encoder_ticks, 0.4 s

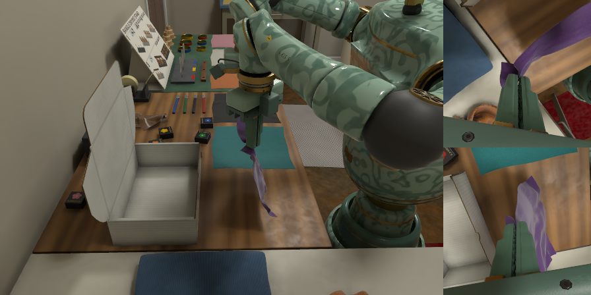R joints 118 10 -91 92 143 -112 29, 457 13 264, 0 0 -100, -100 2 0, 1. L joints 120 47 -94 112 145 -117 57, 456 204 263, -1 0 -100, -74 -68 0, 2. Torso joints 266. Base. Camera 527 785 648, -1 -82 -57, -100 1 0
3392,2163,1013,3093,3677,778,2380,1,3411,2584,984,3319,3703,716,2692,2,266,0,0,2048

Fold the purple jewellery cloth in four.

3393,2163,1013,3093,3678,778,2380,0,3412,2584,984,3319,3704,716,2692,4,266,0,0,2048
